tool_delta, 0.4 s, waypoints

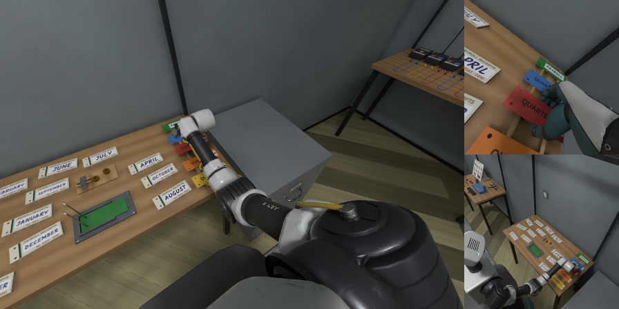R -175 623 582, -5 100 -4, -55 0 83, 53, tips 15 13 125, 21 82 126, 4 81 126, -13 80 122, -28 78 109. Base. Head -34 49. Camera 662, 1 77 64, 100 -2 0

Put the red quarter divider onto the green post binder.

R501500492500500500485t500504500i500499500m500498500r500499501l500500500 E500500
